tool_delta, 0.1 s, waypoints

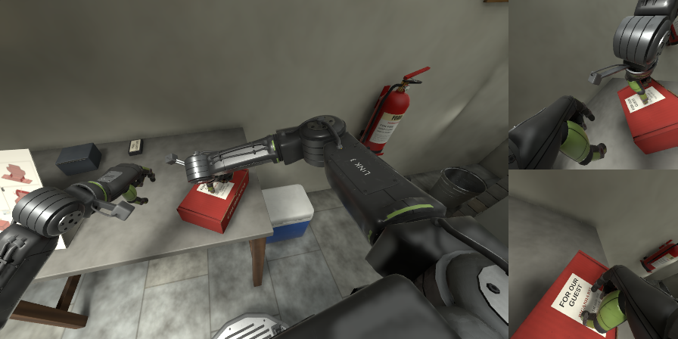R -135 533 443, -11 99 4, 34 0 94, 24, tips 15 19 124, 15 74 125, 6 44 75, -10 40 66, -22 39 60. L -294 422 335, 5 94 35, -13 35 -93, 30, tips 15 -16 125, 15 -78 126, 6 -43 75, -10 -40 67, -21 -39 59. Base. Camera 621, 0 72 70, 100 0 0

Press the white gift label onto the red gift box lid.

R503500492501499500499t499501500i500501500m500500500r500499500l501500500 L499499502500500500499t500500499i500501500m500500500r500500500l501501499 B500500500
